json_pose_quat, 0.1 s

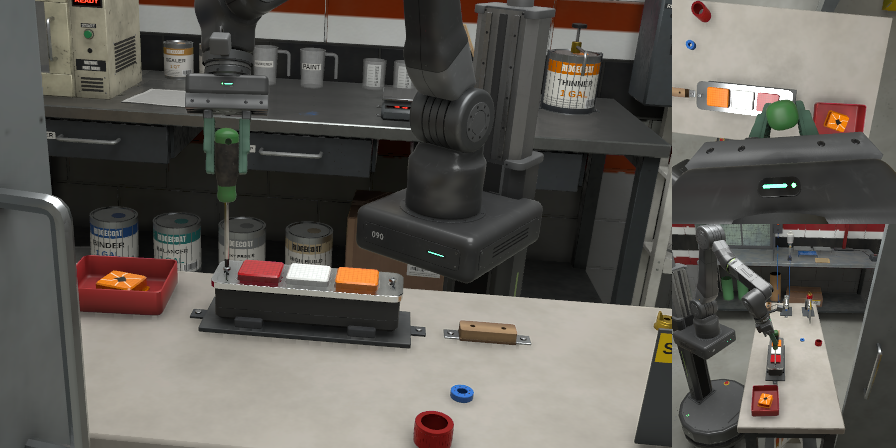R 592 -46 233, 30 28 -91, 70 -72 0, 33. Base. Camera 1318 695 546, -75 -56 -36, -62 79 5
{"arm": {"position": [0.592, -0.046, 0.233], "rotation": [0.076, -0.906, -0.367, -0.194], "gripper": 0.033}, "base": [0.000, 0.000, 0.000]}

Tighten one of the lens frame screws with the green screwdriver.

{"arm": {"position": [0.591, -0.044, 0.230], "rotation": [0.036, -0.964, -0.174, -0.200], "gripper": 0.023}}
